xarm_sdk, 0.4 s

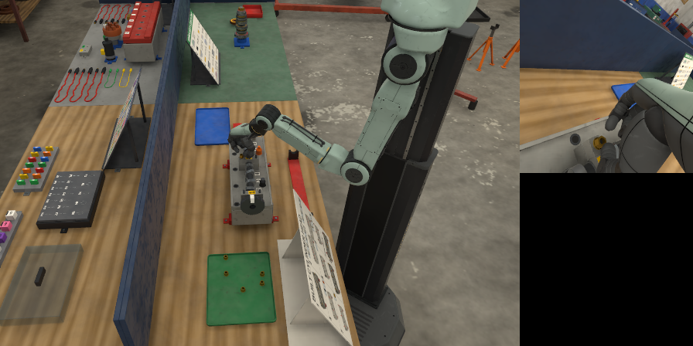R 121 -511 187, 0 0 -100, -23 -97 0, 8, tips 16 36 129, 24 75 130, 8 52 87, -14 50 76. Base. Camera 1145 248 1247, -62 -41 -67, -56 83 2
arm.set_servo_cartesian([120.7, -511.2, 187.1, -179.9, 0.0, -13.6])
arm.set_gripper_position(60)
arm.move_thumb(16.1, 36.3, 128.8)
arm.move_index(24.1, 75.0, 130.4)
arm.move_middle(8.2, 52.2, 86.6)
arm.move_ring(-13.6, 49.9, 75.6)
base.move(0.0, 0.0, 0.0)

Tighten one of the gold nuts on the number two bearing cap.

arm.set_servo_cartesian([123.3, -490.0, 186.9, -180.0, -0.3, -13.5])
arm.set_gripper_position(43)
arm.move_thumb(23.1, 38.6, 128.0)
arm.move_index(23.8, 74.3, 130.2)
arm.move_middle(8.2, 52.4, 88.3)
arm.move_ring(-13.6, 49.0, 78.6)
base.move(0.3, 0.0, 0.1)
